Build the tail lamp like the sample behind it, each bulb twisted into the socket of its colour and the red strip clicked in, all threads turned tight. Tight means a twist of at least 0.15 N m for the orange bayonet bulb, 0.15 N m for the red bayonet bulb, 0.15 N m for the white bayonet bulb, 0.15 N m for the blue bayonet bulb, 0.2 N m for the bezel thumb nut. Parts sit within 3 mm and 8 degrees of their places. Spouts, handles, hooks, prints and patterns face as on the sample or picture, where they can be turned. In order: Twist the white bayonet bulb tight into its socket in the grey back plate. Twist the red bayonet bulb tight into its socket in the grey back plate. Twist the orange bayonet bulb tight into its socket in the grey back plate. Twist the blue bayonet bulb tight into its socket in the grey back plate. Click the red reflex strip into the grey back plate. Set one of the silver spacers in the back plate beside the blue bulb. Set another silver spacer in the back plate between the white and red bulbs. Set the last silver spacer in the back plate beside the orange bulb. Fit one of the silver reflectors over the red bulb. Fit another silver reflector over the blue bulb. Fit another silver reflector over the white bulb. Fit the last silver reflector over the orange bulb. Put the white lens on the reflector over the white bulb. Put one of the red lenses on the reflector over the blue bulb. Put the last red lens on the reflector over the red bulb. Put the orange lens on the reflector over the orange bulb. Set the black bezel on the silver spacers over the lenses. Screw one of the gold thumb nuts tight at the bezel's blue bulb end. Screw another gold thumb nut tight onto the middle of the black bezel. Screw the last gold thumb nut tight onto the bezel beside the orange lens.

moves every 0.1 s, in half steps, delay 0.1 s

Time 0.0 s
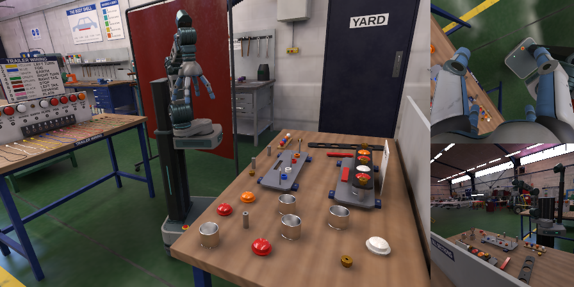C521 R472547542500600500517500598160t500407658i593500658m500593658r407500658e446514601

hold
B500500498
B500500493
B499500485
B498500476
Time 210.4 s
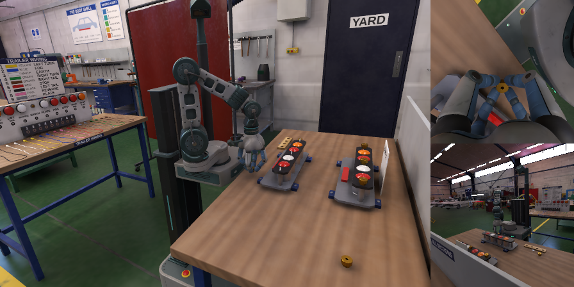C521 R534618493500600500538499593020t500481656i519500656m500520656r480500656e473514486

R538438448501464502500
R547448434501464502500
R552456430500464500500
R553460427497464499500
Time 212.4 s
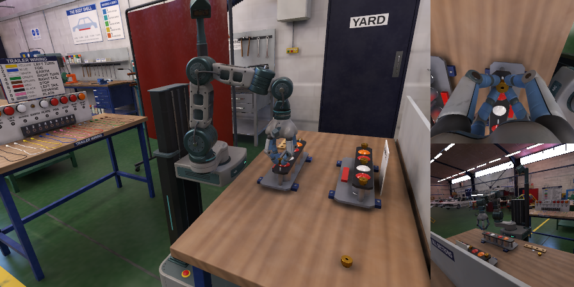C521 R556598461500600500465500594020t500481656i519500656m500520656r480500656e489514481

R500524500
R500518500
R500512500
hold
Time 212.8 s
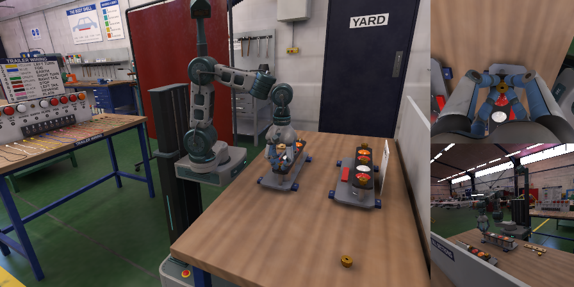C521 R556603461500600500465500594019t500481656i519500656m500519656r480500656e491515481

hold
R500502500500544500500
R500502500500588500500
R500500500501608502500
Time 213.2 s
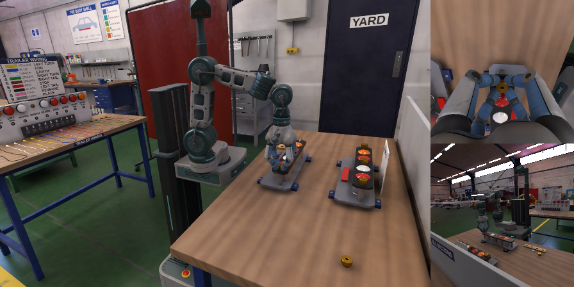C521 R556603461500600500476500597019t500481656i519500656m500519656r481500656e491515481

R500500500501610502500
R500500500500610500500
R500500500500608500500
R500500500500608500500
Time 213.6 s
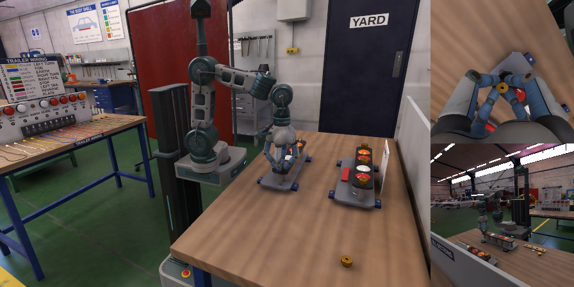C521 R556603461500600500552500585019t500481656i519500656m500519656r481500656e491514481

R500500500500610500500
R500500500500610500500
R500500500501608502500
R500500500501608502500e498504496
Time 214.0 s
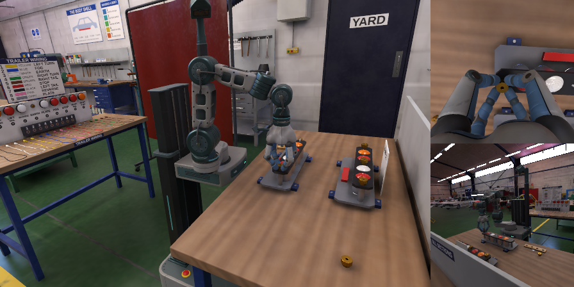C521 R556603461500600500597500523019t500481656i519500656m500519656r481500656e491514481

R500500500500608500500
R498500501499608498500
R500500500500610500500
R500498500500610500500
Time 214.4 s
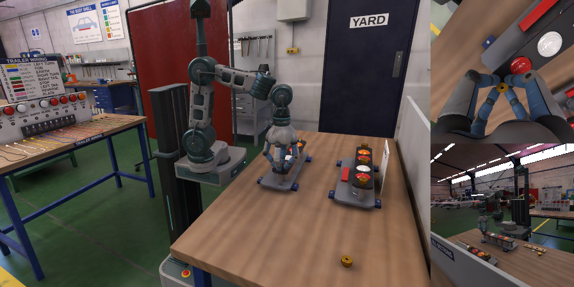C521 R556603461500600500585500447019t500481656i519500656m500519656r481500656e491515481

R500500500500608500500
R500500500500608500500
R500498500500608500500t500510496i482499490m500481490r519499490
R500498500500608500500i482499490r519499490
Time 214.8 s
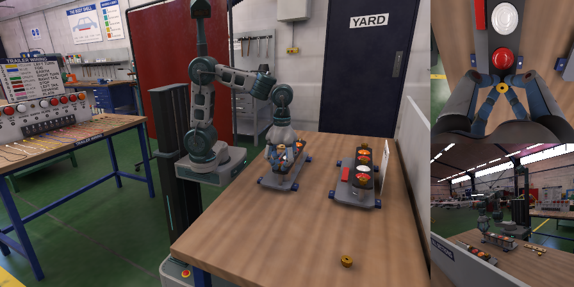C521 R556603461500600500521500402019t500481656i519500656m500519656r481500656e491515481

R500500500500610500500i482499490r519499490
R500500500500610500500i482499490r519499490
R500498500500608500500t500510495i482499490r519499490
R500498500500608500500i482499490r519499490
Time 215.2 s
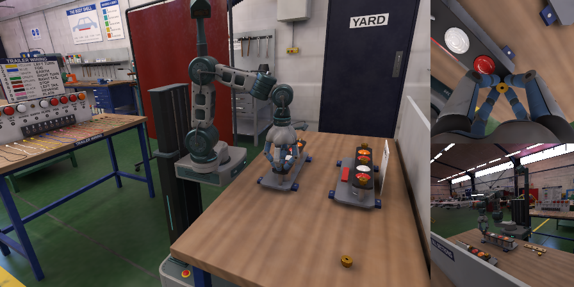C521 R556603461500600500445500417019t500481656i519500656m500519656r481500656e491514481

R500500500500610500500t500508497i486499493m500485493r514499493
R500500500498610501500t500503499i495500498m500495498r505500498e495504498
R500498500498602501500t500499500i501500500m500501500r499500500
R498500501500566500500t500497500i503500500m500503500r497500500
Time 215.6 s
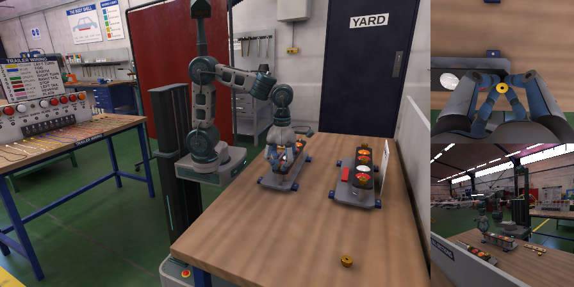C521 R556603461500600500402500481020t500481656i519500656m500520656r480500656e491515481

Rt500495500i504500500m500505500r495500500
Rt500496500
Rt500497500i503500500m500502500
Rt500496500i505500500m500504500r496500500
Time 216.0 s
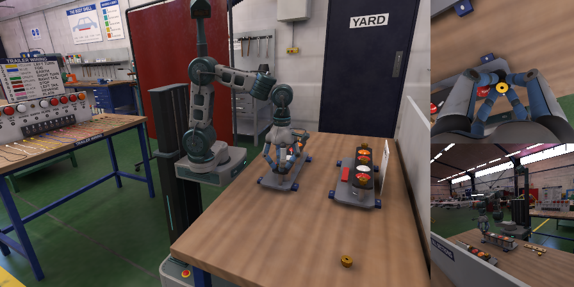C521 R556603461500600500401500510029t500476657i523500657m500524656r476500657e491515481

R500498500i505500501m500504501r496500501
R500496500500492500500t500497501m500504501
R500498500500454500500t500498501
R500500500500412500500
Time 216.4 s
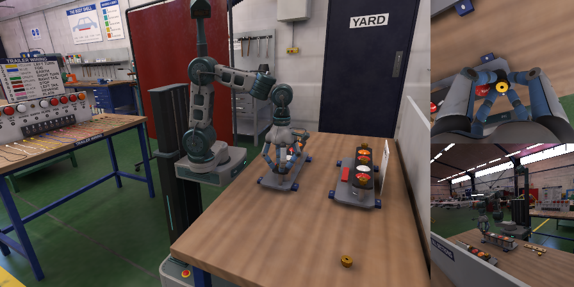C521 R556603461500600500400500508037t500472657i528500657m500528657r472500657e491515481

R500498500500390500500i501500500r499500500
R500498500500386500500m500501500
R500498500500386500500
R500500500500386500500
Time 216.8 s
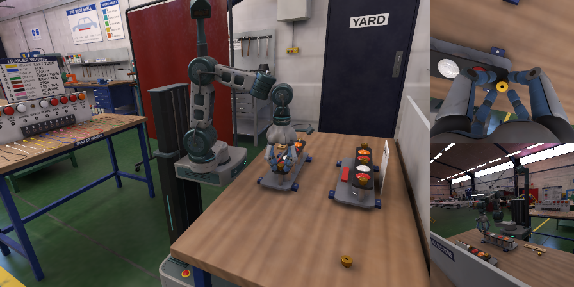C521 R556602461500600500420500440039t500471658i529500657m500529657r471500657e491515481

R500500500500386500500
R500500500502386499500
R500500500502386499500
R500500500500384500500
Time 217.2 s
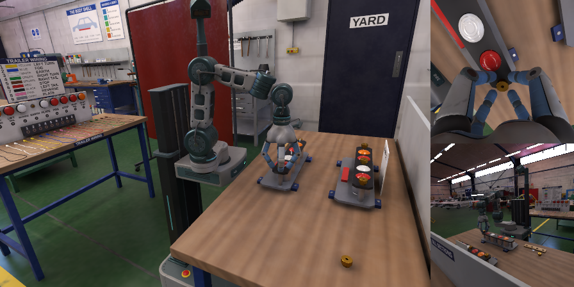C521 R556602461500600500491500400040t500471658i529500657m500529657r471500657e490515481

R500500500500384500500
R500500500500386500500
R500500500500386500500
R500500500500386500500
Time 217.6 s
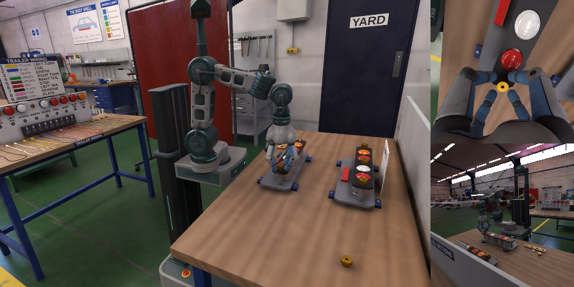C521 R556602461500600500568500427040t500471658i529500657m500529657r471500657e490515481

R500500500500386500500
R500500500500386500500
R500500500500386500500
R500500500500386500500
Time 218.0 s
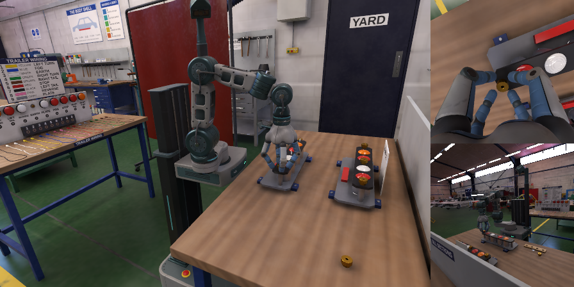C521 R556602461500600500600500501040t500471658i529500657m500529657r471500657e491514481

R500500500500386500500
R500500500500386500500
R500500500500386500500
R500500500499386498500
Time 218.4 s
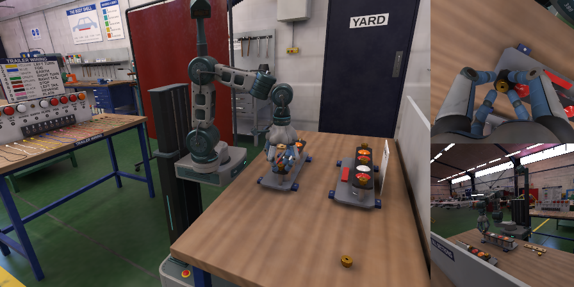C521 R556602461500600501566500575040t500471658i529500657m500529657r471500657e491514481

R501500502499386498500
R501502502500384500500
R502502499500384500500
R501502497500386500500t500505500i495500500m500496500r505500500
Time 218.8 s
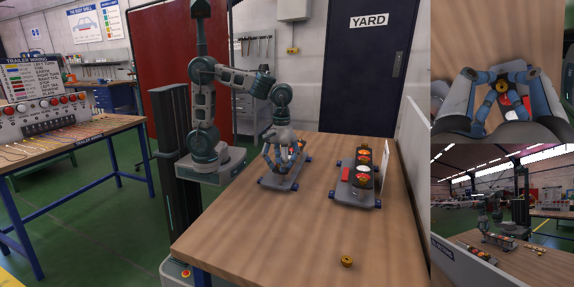C521 R556603461500600500488500599040t500471658i529500657m500529657r471500657e491514481

R500502500499386498500
R498500501499394498500t500506500i495500500m500496500r505500500
R500500500500432500500t500506500i495500500m500496500r505500500
R500500500500474500500t500505500i495500500m500496500r505500500
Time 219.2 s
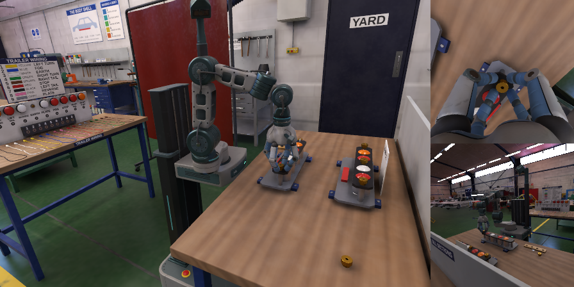C521 R556603461500600500420500560031t500476658i525500657m500526657r475500657e491514481

Rt500506500i495500500m500496500r505500500
Rt500506500i495500500m500496500r505500500
Rt500500499i495500500m500496500r505500500
Rt500500499i500500499m500496501r500500499
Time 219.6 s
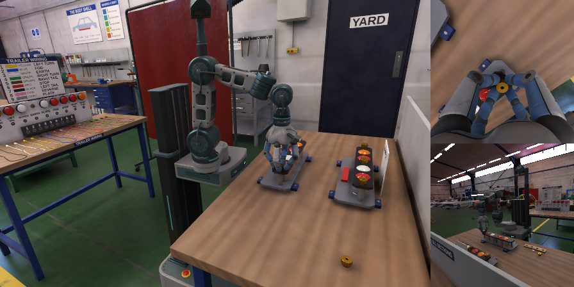C521 R556603461500600500413500550022t500481659i520500658m500522657r479500658e491514481

R498500501500526500500t500506497i494500497m500496498r506500497
R500500500500570500500t500513495i486500493m500488494r514500493
R500500500500602500500t500518492i478500488m500481489r522500488
R500500500501612502500t500518491i477500487m500479488r523500487
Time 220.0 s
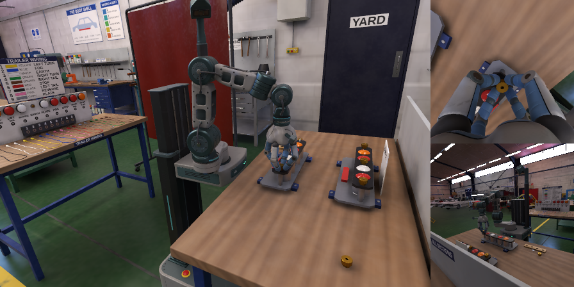C521 R556603461500600500427500568020t500481658i519500657m500520657r480500657e491514481

R498500501501614502500
R498498501500616500500
R498498501500616500500
R500498500500614500500
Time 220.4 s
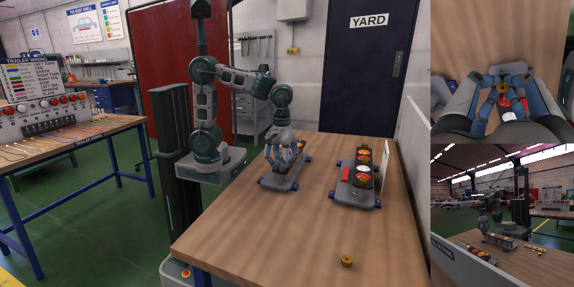C521 R556603461500600500501500600018t500482658i518500657m500519657r481500657e491514482

R500498500501614502500
R501498502500614500500
R500498500500614500500
R500498500500614500500
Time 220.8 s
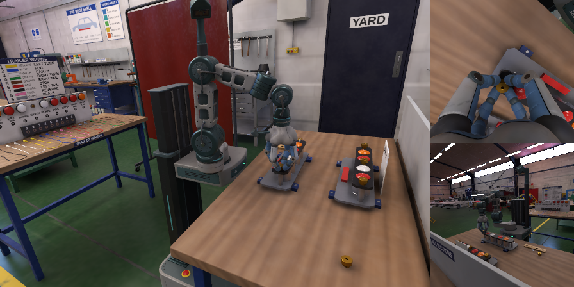C521 R556603461500600500575500566018t500482658i518500657m500519657r481500657e491514482

R500498500500616500500
R500498500500616500500e500500496
R500498500500614500500
R500498500500614500500
